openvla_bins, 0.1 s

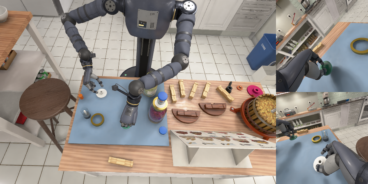R -244 -21 953, 62 67 42, -48 74 -48, 25, tips 15 19 124, 15 74 125, 6 44 74, -10 40 66, -22 39 60. L -64 162 820, -4 53 85, 32 -80 51, 4, tips 15 -34 124, 15 -61 125, 6 -44 66, -10 -40 58, -21 -39 53. Base. Camera 874, 4 -53 -85

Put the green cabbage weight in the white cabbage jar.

128 128 128 128 128 128 66 128 128 128 128 128 128 128 128 128 128 128 128 128 128 128 124 111 125 127 129 131 0 128 128 128 128 128 128 128 128 128 128 128 128 128 128 128 128 128 128
